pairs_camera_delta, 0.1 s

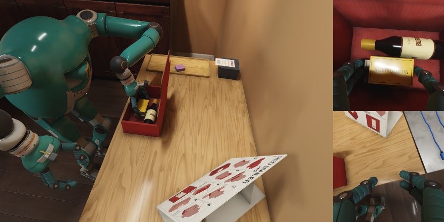R -259 173 545, 43 61 66, -34 79 -51, 45, tips 0 -31 146, 12 31 147, -12 31 147. L -120 -31 941, 32 68 66, -13 72 -68, 104, tips 0 61 146, 12 -59 147, -12 -60 147. Base. Camera 1499, 3 -68 -73

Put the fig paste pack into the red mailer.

R: position x=+0 y=+0 z=+0 grip=+1 thumb thumb_x=+0 thumb_y=+0 thumb_z=+0 index index_x=+0 index_y=+1 index_z=+0 middle middle_x=+0 middle_y=+0 middle_z=+0 | L: position x=+0 y=-2 z=-2 grip=+1 thumb thumb_x=+0 thumb_y=+1 thumb_z=+0 index index_x=+0 index_y=+0 index_z=+0 middle middle_x=+0 middle_y=+0 middle_z=+0 | base forward=+0 left=+0 turn_left=+0.0
